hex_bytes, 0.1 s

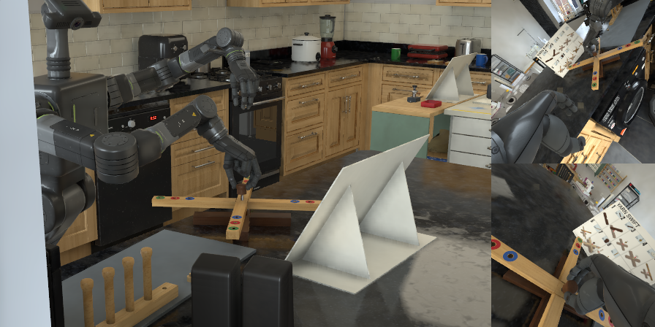R -8 517 1748, 2 100 -4, 99 -2 -10, 20, tips 15 30 124, 24 64 125, 5 66 124, -10 43 56, -22 42 51. L -12 375 2185, 0 100 -1, -49 1 87, 49, tips 15 -15 124, 24 -79 125, 7 -79 126, -10 -40 66, -21 -39 59. Camera 625, 0 25 97, 100 -1 0

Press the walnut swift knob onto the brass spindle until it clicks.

8017FF7EE800800800F1A8008008008008008008008008008008008008008008008008008008008008007B2800800800800800800800800800800800800800800800
